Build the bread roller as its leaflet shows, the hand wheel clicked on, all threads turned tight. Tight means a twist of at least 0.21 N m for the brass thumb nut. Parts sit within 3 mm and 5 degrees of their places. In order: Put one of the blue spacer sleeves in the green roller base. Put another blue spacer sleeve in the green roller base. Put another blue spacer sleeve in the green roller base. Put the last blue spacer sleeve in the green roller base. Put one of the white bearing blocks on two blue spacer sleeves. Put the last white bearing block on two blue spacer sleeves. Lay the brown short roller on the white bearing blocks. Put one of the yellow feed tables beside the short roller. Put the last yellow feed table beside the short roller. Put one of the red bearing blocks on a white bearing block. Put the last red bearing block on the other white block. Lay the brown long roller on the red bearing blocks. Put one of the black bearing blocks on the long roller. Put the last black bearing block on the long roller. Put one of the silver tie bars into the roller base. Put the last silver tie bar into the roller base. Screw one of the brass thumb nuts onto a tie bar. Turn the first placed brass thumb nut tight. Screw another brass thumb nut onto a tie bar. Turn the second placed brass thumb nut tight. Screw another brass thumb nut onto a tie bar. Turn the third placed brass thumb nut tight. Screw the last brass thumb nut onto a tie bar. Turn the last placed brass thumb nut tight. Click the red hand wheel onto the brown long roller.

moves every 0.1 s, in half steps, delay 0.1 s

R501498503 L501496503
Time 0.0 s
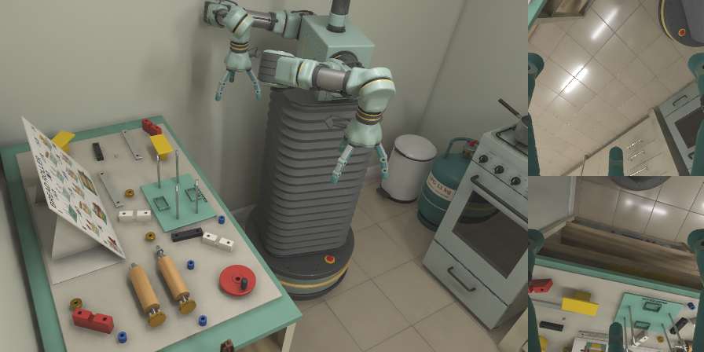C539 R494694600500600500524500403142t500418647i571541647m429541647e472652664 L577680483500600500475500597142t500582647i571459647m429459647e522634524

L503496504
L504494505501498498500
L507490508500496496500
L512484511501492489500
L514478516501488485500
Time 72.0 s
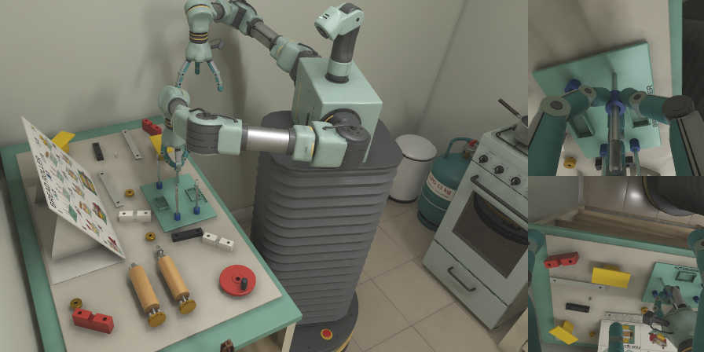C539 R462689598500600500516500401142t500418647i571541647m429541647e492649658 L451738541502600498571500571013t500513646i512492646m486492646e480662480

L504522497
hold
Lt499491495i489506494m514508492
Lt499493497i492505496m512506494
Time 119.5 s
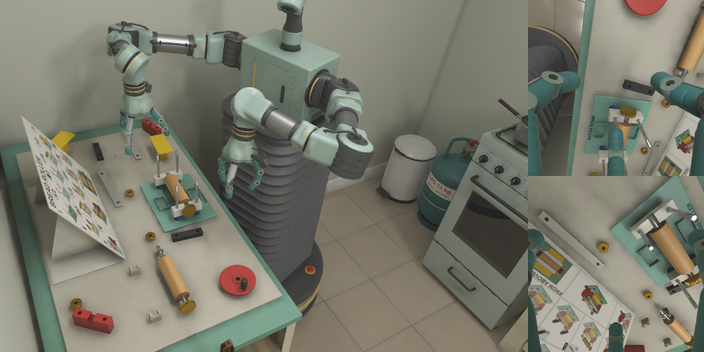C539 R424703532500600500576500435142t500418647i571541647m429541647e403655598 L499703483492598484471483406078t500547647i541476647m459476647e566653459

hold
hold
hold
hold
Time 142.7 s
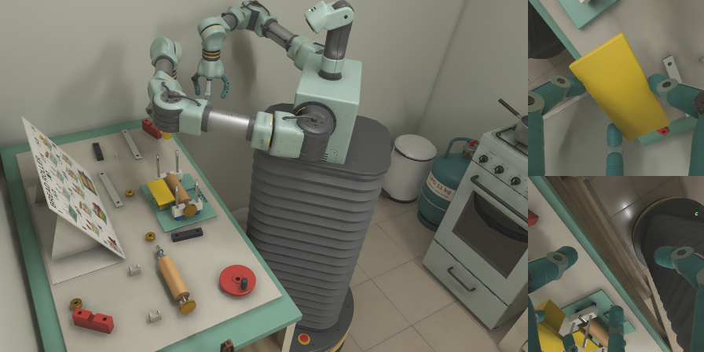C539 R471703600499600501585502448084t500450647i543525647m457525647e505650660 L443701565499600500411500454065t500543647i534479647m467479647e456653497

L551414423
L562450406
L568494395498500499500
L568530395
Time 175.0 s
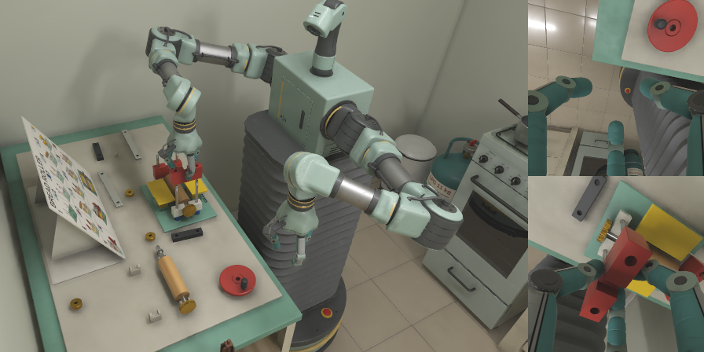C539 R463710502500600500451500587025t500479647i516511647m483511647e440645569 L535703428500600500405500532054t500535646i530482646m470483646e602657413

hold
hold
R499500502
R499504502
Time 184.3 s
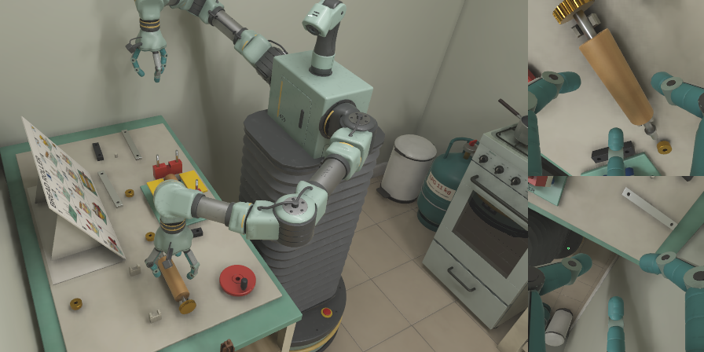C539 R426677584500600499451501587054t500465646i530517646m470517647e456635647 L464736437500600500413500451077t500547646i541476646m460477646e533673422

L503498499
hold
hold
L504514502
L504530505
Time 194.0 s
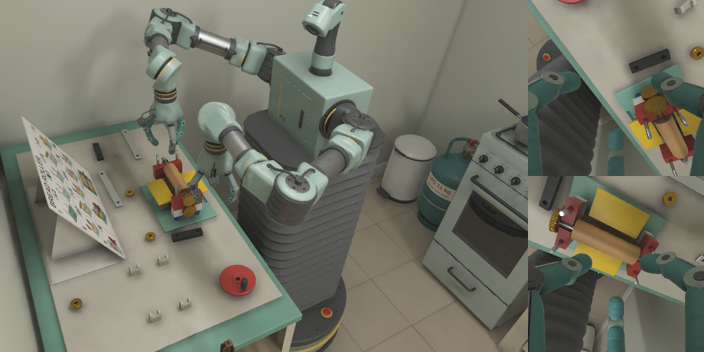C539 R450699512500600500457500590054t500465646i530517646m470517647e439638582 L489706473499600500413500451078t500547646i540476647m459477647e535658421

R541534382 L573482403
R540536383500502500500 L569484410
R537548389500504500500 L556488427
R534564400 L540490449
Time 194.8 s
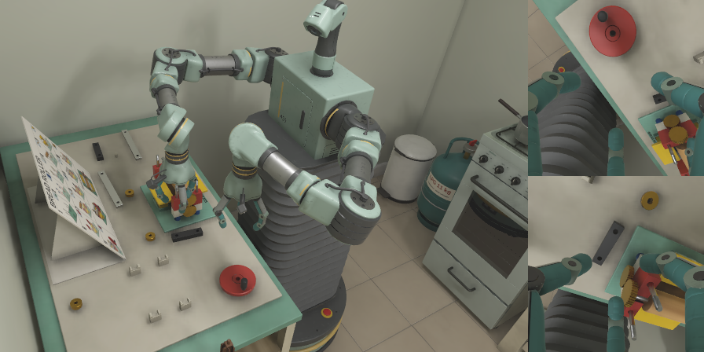C539 R461725480500600500461500592054t500465646i530517646m470517647e446656549 L504703452500600500413500451078t500547646i540476647m459477647e559656412

R501594503497502501500
R503568504 L504498502
R503536504
R501514503500500500500
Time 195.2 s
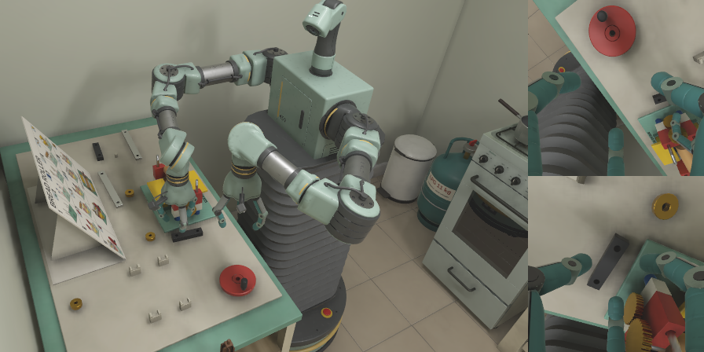C539 R461739480500600499462500593054t500465646i530517646m470517647e446665548 L504703452500600500413500451078t500547646i540476647m459477647e560656412

hold
hold
hold
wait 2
R500496504 L499496506
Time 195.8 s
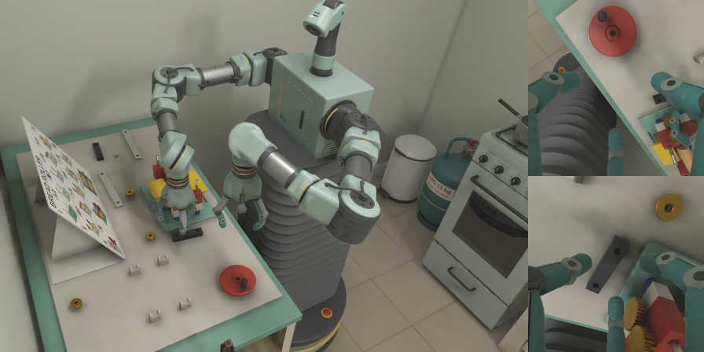C539 R461740480500600500462500593054t500465646i530517646m470517647e446665548 L504703452500600500413500451078t500547646i540476647m459477647e560656412

hold
R499496506
hold
hold
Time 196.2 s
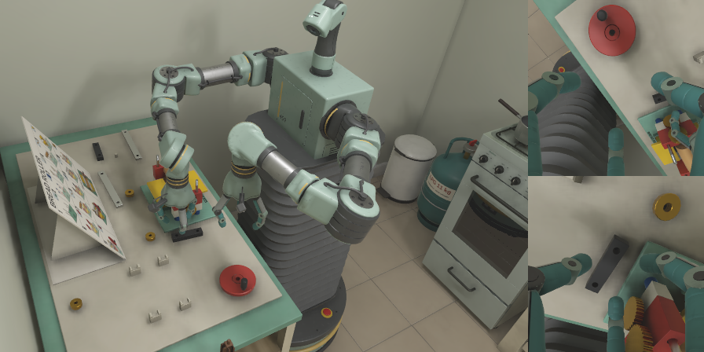C539 R460740481500600500462500593054t500465646i530517646m470517647e446665548 L503703453500600500413500451078t500547646i540476647m459477647e559656412

hold
R504514502
R505530503
R507548504
R505552503
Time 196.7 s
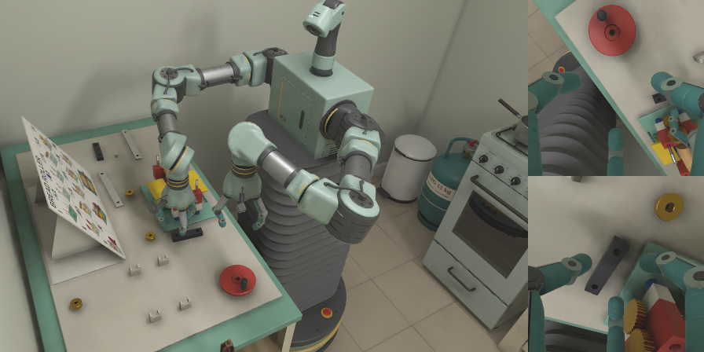C539 R461744481500600500462500593054t500465646i530517646m470517647e446668548 L503703453500600500413500451078t500547646i540476647m459477647e559656412

R504546505
R503534504
R503518504
hold
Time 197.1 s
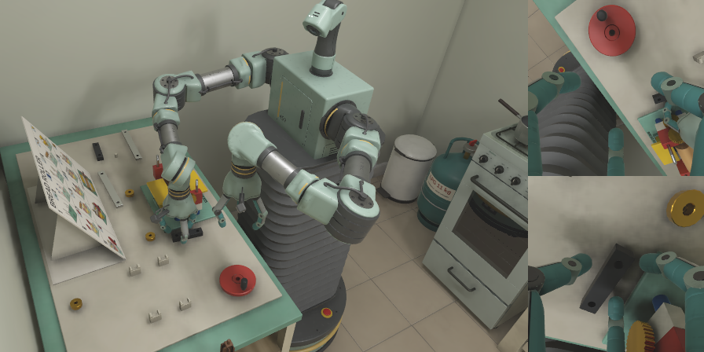C539 R461751481500600500462500593054t500465646i530517646m470517647e447673548 L503703453500600500413500451078t500547646i540476647m459477647e559656412

R501500503
hold
R501498503
Rt500510500i494497500m507496500
Rt500508502i495497502m505497502
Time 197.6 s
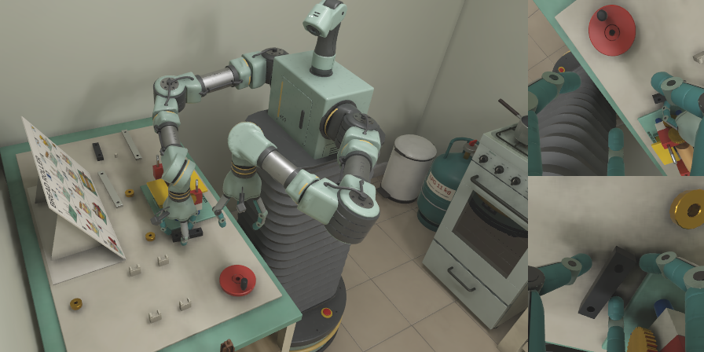C539 R461752481500600500462500593051t500467646i529517646m471517647e447673548 L503703453500600500413500451078t500547646i540476647m459477647e559656412

Rt500508501i495497501m505497501
Rt500509500i494497501m506496500
Rt500508499i493496500m508495499
Ri493496499m507496499
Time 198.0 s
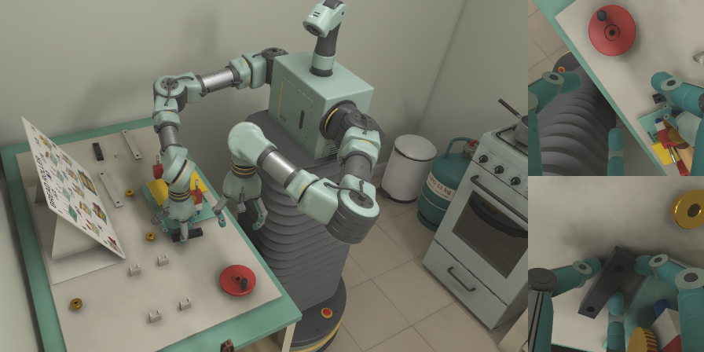C539 R461752481500600500462500593033t500478648i522513648m478513648e447673548 L503703453500600500413500451078t500547646i540476647m459477647e559656412

Rt500506498i492495498m508495498
Rt500509497i492494497m508494497
Rt500512496i494495498m508493497
Rt500514495m508491496
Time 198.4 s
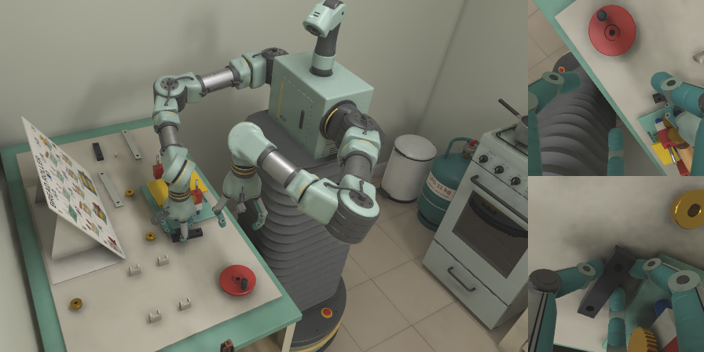C539 R461752481500600500462500593027t500478648i518512647m482512647e447673547 L503703453500600500413500451078t500547646i540476647m459477647e559656412

Rt500515493m508490495
Rt500516492m507488495
hold
hold
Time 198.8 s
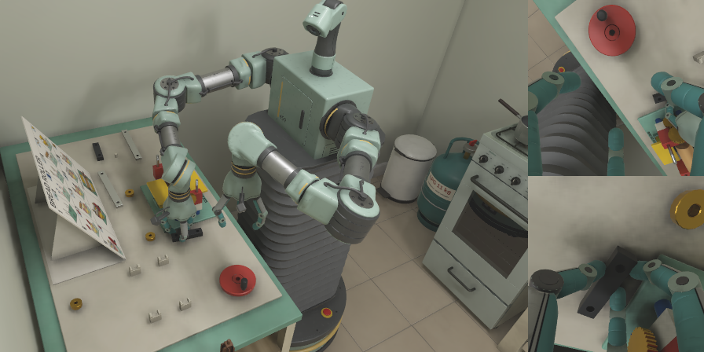C539 R461752481500600500462500593026t500481647i517514648m483512647e447673547 L503703453500600500413500451078t500547646i540476647m459477647e559656412

R501474503
R501452503
R501428503
R501422503
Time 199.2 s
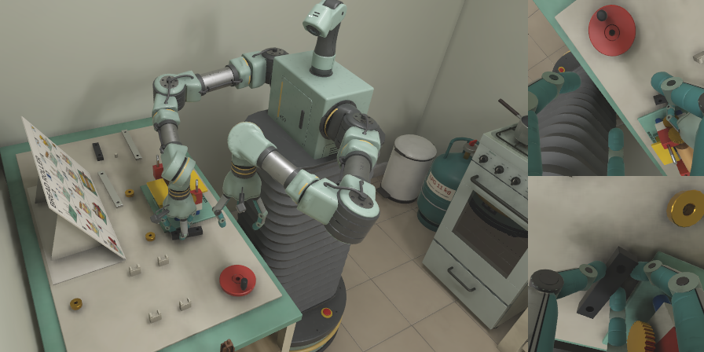C539 R461745481500600500462500592026t500481647i517514648m482512647e446669548 L503703453500600500413500451078t500547646i540476647m459477647e559656412

R501416503
R501416503
R501416503
R501418503
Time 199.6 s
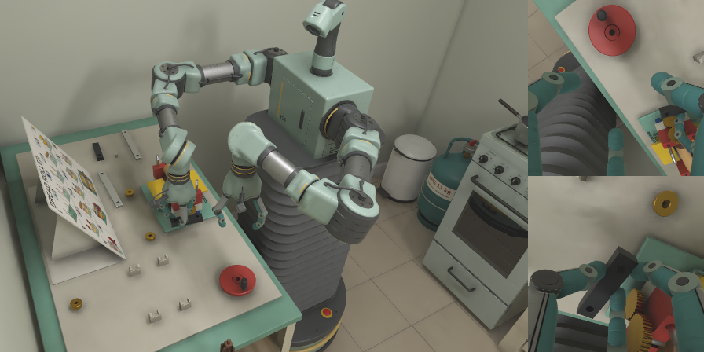C539 R461731481500600500462500593026t500481647i517514648m482512647e446659549 L503703453500600500413500451078t500547646i540476647m459477647e559656412

R501416503
R502418510
R497420537500492500500
R495426567500486500500e479460559
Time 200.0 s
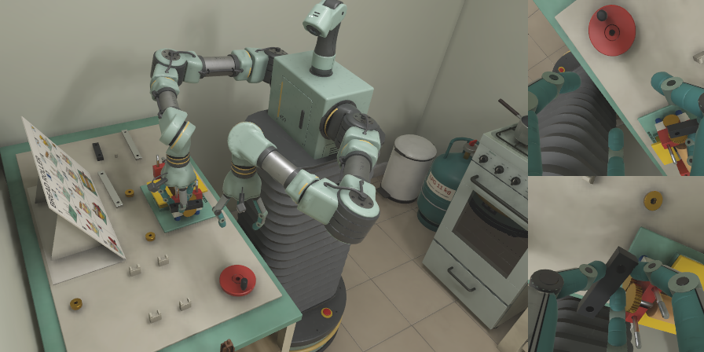C539 R461717482500600500461500592026t500481647i517514648m482512647e446649551 L503703452500600500413500451078t500547646i540476647m459477647e559656412

R489440596500480500500e469466585
R490460603500478500500
R493492580500484500500
R497518546500490500500
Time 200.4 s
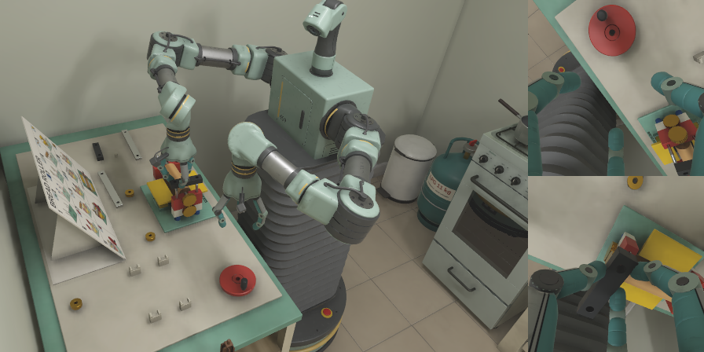C539 R459709497500600499451501587026t500481647i517514648m482512647e441644567 L503703453500600500413500451078t500547646i540476647m459477647e559656412

R501524516
R500514504
hold
R501498503
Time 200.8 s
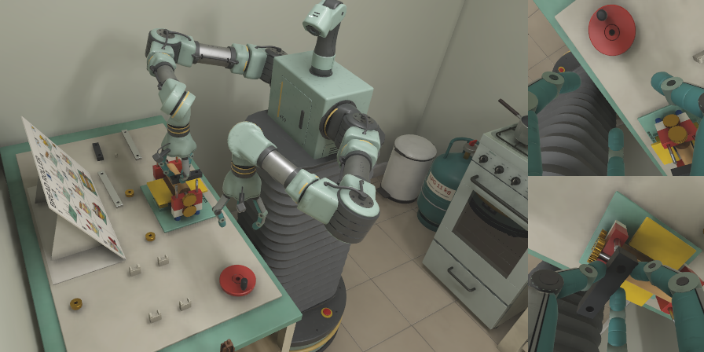C539 R459712500500600499449500586026t500481647i517514648m482512647e440646568 L503703452500600500413500451078t500547646i540476647m459477647e559656412

hold
hold
R502502501502498501500
R503506499504496502500 L501498503
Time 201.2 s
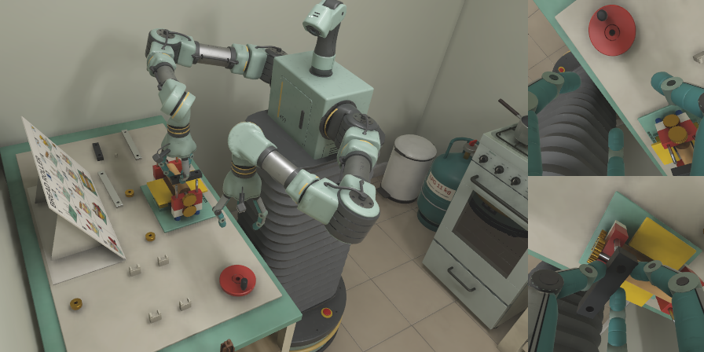C539 R459712500500600499449500586026t500481647i517514648m482512647e440646568 L503703453500600500413500451078t500547646i540476647m459477647e559656412

R503510499505496503500
R503510499
R502510501502498501500
R501510503
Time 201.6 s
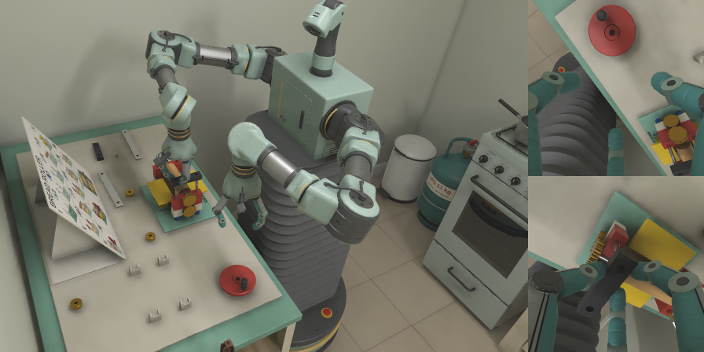C539 R459714499498600502447497585026t500481647i517514648m482512647e440646566 L503703452500600500413500451078t500547646i540476647m459477647e559656412

R501510503
R501512503
R501512503
R501512503
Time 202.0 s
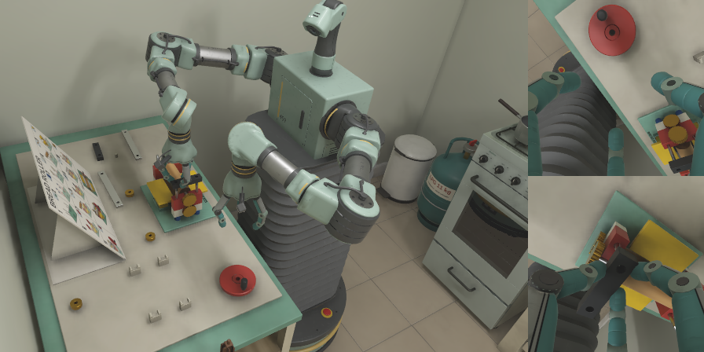C539 R459717499498600502447497585026t500481647i517515648m482512647e440648565 L503703453500600500413500451078t500547646i540476647m459477647e559656412

R501510503
R501510503
R501510503
R501512503
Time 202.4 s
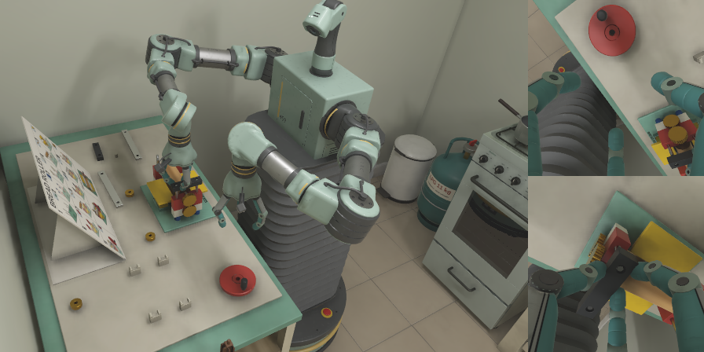C539 R459719499498600502447497584026t500481647i517515648m482512647e440649565 L503703453500600500413500451078t500547646i540476647m459477647e559656412

R501512503
R501512503
R501498503
Rt500500501
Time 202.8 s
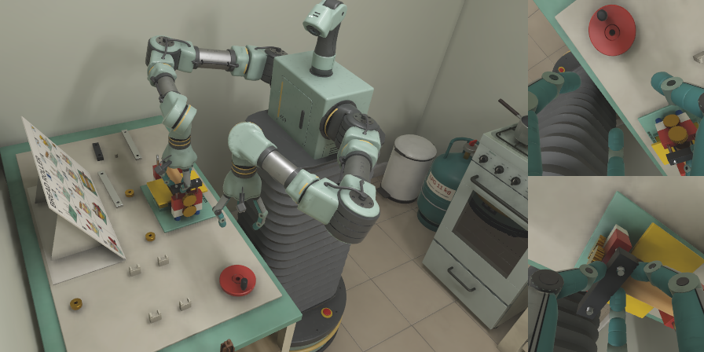C539 R459720499498600502447498585026t500481646i517515648m482513647e440650565 L504703453500600500413500451078t500547646i540476647m459477647e559656412

Rt500499501
R501498503
Rt500504499m505492497
Rt500508497m504494497
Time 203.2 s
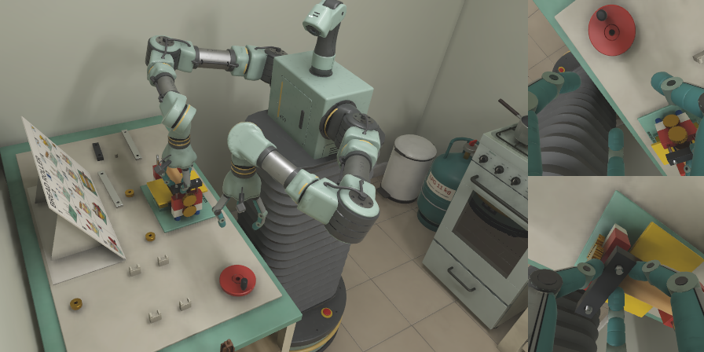C539 R459720500498600502447497585027t500477648i517512647m482510647e440650565 L503703453500600500413500451078t500547646i540476647m459477647e559656412

Rt500511495m503495498
R504498502
R503498504
R500498504t500503499
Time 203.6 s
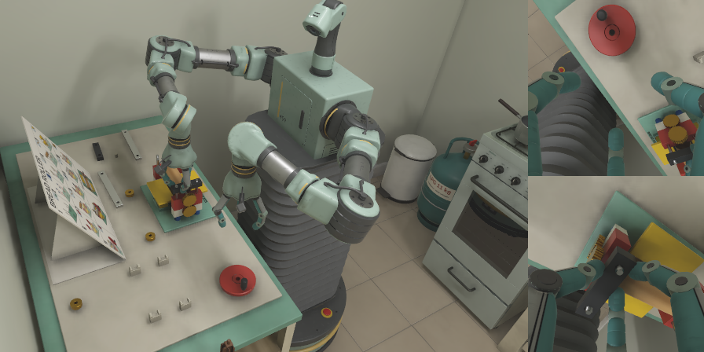C539 R459720500498600502447497584026t500479647i517513647m482511647e440650565 L503703452500600500413500451078t500547646i540476647m459477647e559656412

R499498502t500504499m502495498
R500498500t500507498
R503500499t500510497
R504500500t500512496m502496499
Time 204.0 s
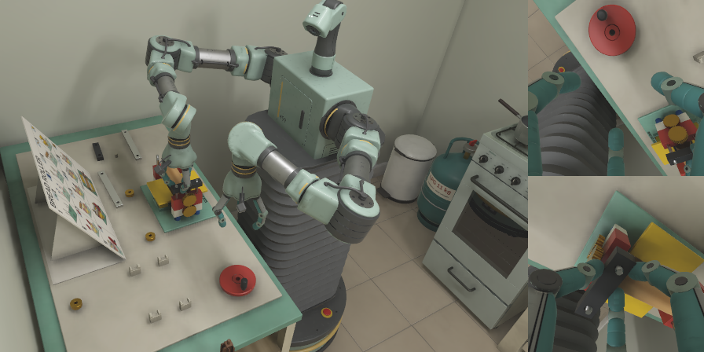C539 R459720499498600502447497585027t500479647i516513647m481512647e440650565 L503703453500600500413500451078t500547646i540476647m459477647e559656412

R505500503t500514495m502496499
R503500504
R500500504
R500504504
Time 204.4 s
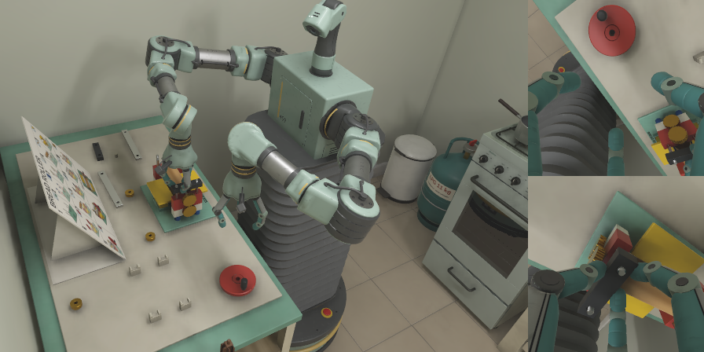C539 R459720499498600502447498584026t500481647i516515647m482513647e440650565 L503703452500600500413500451078t500547646i540476647m459477647e559656412

R500510504
R500512504
R501510503
R501510503
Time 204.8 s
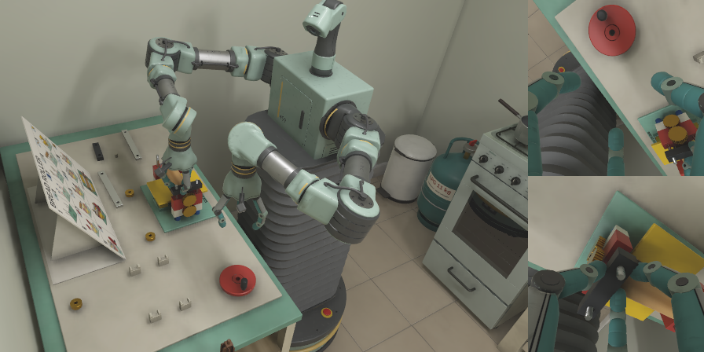C539 R459723499498600502447498585027t500481647i516515648m482513647e440652565 L503703453500600500413500451078t500547646i540476647m459477647e559656412

R501508503
R501506503
hold
hold
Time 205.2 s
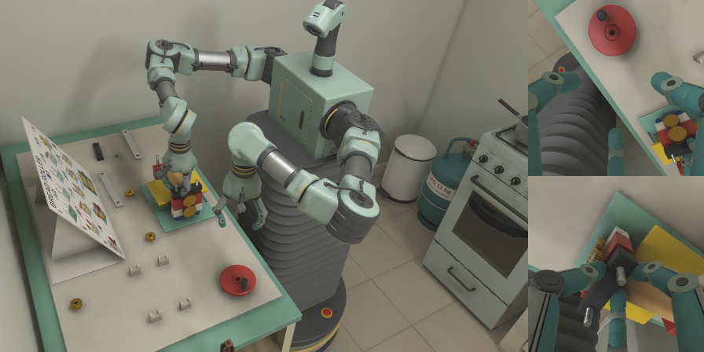C539 R459724499498600502447497585027t500481647i516515648m482513647e440652565 L503703453500600500413500451078t500547646i540476647m459477647e559656412

Rt500500499i498495499m501496499
R501498503t500500499i499499500m500499500
Rt500499500i501501500m499501500
R501494503t500499500i502502500m498502500
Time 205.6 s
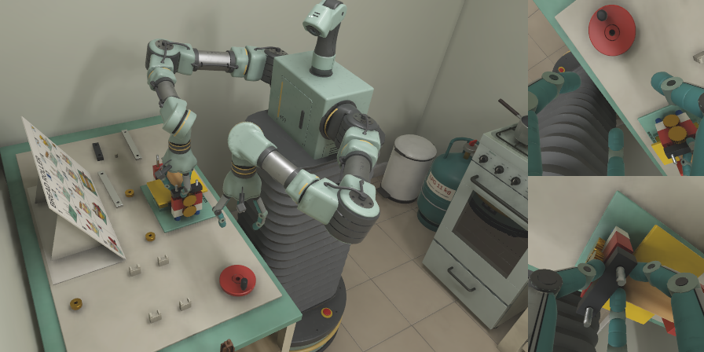C539 R459724499498600502447497585028t500478647i516515648m482513647e440653565 L503703453500600500413500451078t500547646i540476647m459477647e559656412

R501474503t500498500i504502500m496502500
R499452506499502502500t500496500i505502500m495502500
R483432520499510502500t500489499i511503499m489504499
R464428540500522500500t500488499i511502499
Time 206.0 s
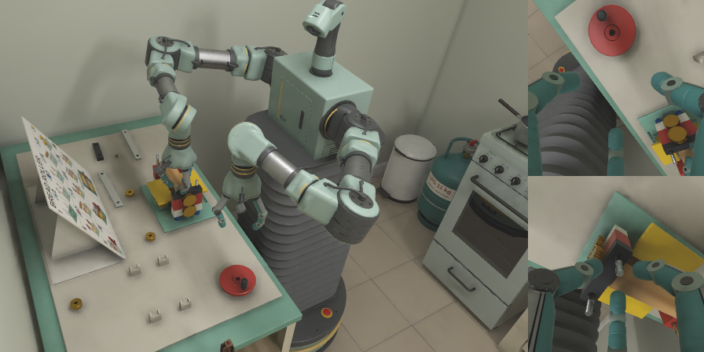C539 R457716501498600502450497586045t500470647i524518647m474517647e440648566 L503703452500600500413500451078t500547646i540476647m459477647e559656412

R439440561500536500500t500492499i508501499m494502500
R422460577500544500500
R410480586500550500500
R407490589500552500500i501499500
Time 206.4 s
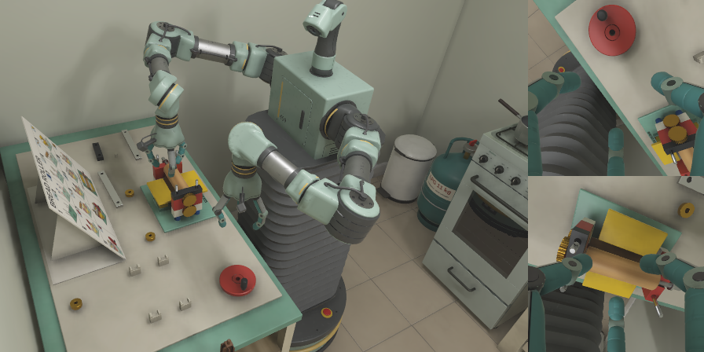C539 R445710512498600502471498596054t500465646i530518647m470518647e437644581 L503703453500600500413500451078t500547646i540476647m459477647e559656412

R408496592499552502500
R408498590499550502500
R408498590499550502500
R409498588500552500500
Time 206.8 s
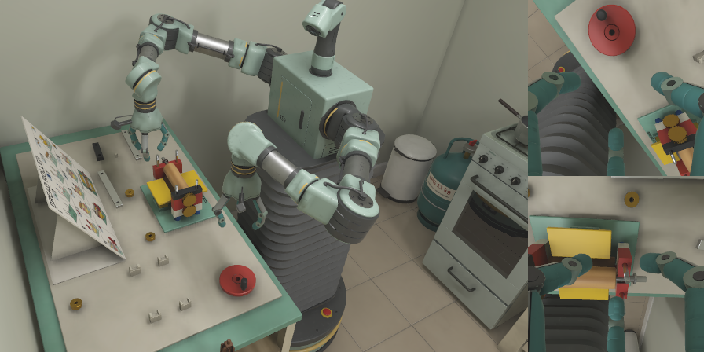C539 R426709530499600502507498600054t500465646i531517647m470518647e436645597 L503703453500600500413500451078t500547646i540476647m459477647e559656412

R409500588500552500500
R409504588499552502500
R409512588499552502500
R409520588499552502500
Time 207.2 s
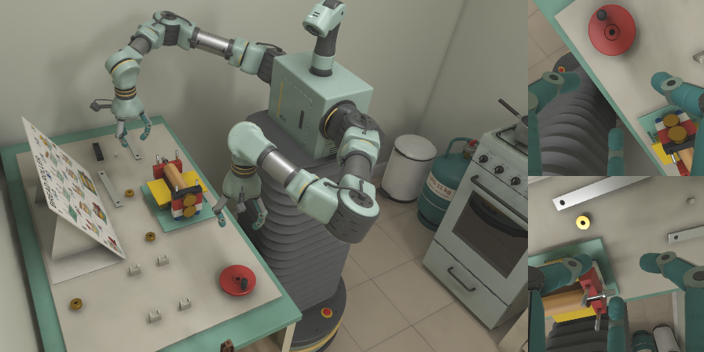C539 R409711545500600501539499592054t500465646i531517647m470518647e437647609 L503703453500600500413500451078t500547646i540476647m459477647e559656412

R411530585500552500500
R415540582500552500500
R418550579499552502500
R421556579499552502500
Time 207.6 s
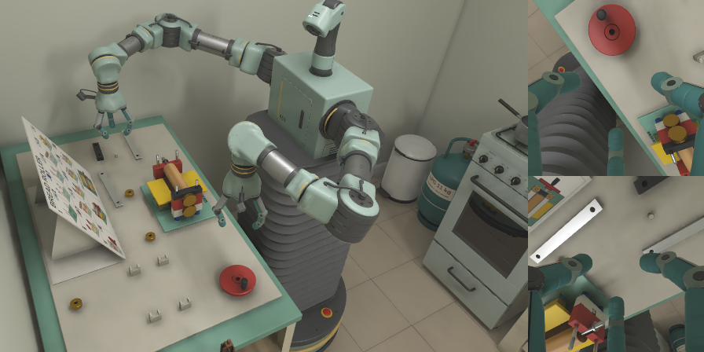C539 R395718558500600501563499578054t500465646i531517647m470518647e437653615 L503703453500600500413500451078t500547646i540476647m459477647e559656412

R422560577499552502500
R423562575499550502500
R428566569499546502500
R439566561499540502500
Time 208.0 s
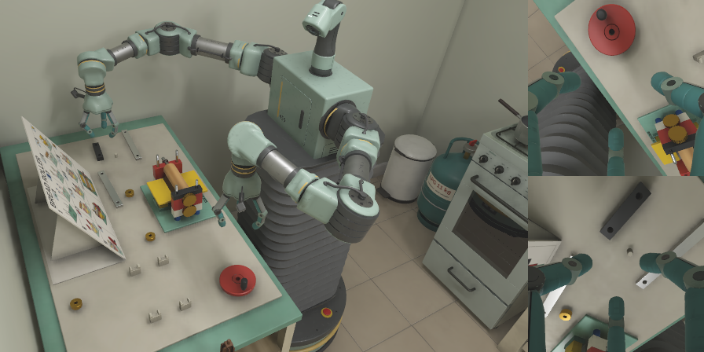C539 R380729571501600500584499554054t500465646i531517647m470518647e436661615 L503703453500600500413500451078t500547646i540476647m459477647e559656412

R462560539501528503500
R481550519
R498530504
R504512502500500500500
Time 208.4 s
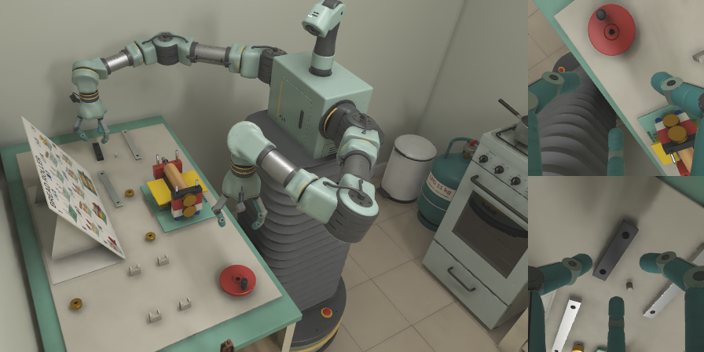C539 R375739577500600501590500543054t500465646i531517647m470518647e435667612 L503703453500600500413500451078t500547646i540476647m459477647e559656412

R504500500
hold
hold
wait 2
R505496498
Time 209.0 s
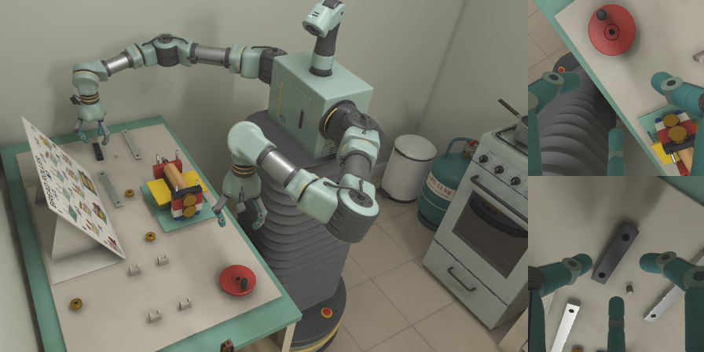C539 R375740577500600500590500544054t500465646i531517647m470518647e435668612 L503703453500600500413500451078t500547646i540476647m459477647e559656412

hold
R505496498
hold
hold
hold
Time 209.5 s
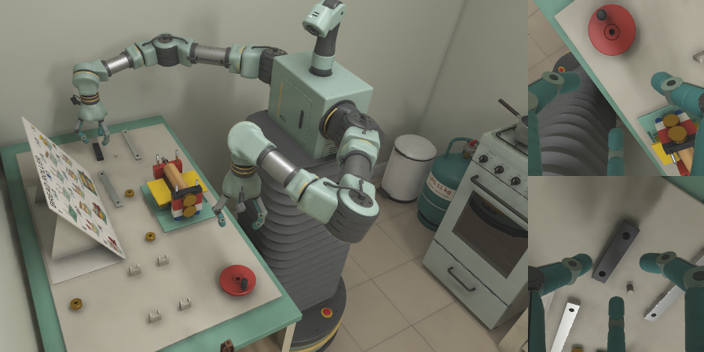C539 R375740576500600500590500544054t500465646i531517647m470518647e435667612 L503703453500600500413500451078t500547646i540476647m459477647e559656412

R503512499
R503530499
R504546500
R504550502
R504546502499500502500
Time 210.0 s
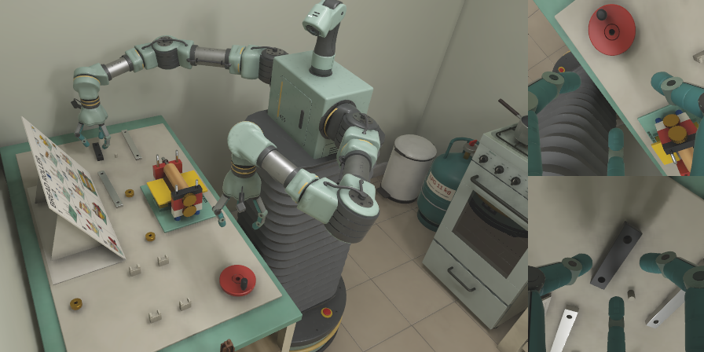C539 R375746576500600500590499543054t500465646i531517647m470518647e435672611 L503703453500600500413500451078t500547646i540476647m459477647e559656412

R503534499
R503518499
hold
R504500502
